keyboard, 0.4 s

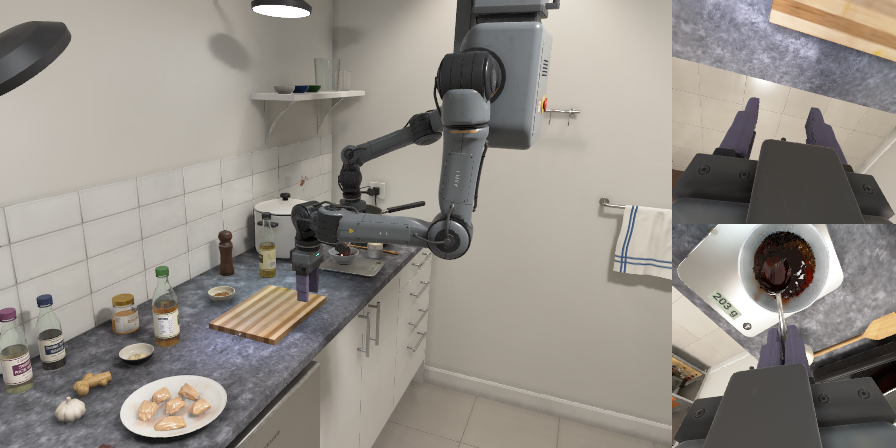R 78 569 1892, 10 99 10, -70 0 71, 9. L -66 554 1273, 0 100 0, 36 0 93, 55. Base. Camera 708, 0 28 96, 100 -1 0

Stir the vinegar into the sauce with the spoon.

R> d15 w29 x9
